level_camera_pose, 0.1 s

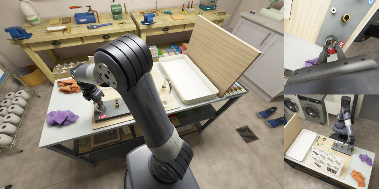R -254 557 379, 2 100 0, 87 -2 -49, 29. Base. Head -17 52. Camera 682, 0 79 62, 100 0 0
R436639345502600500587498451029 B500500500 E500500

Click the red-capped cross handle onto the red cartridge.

R436641345502600500587498451020
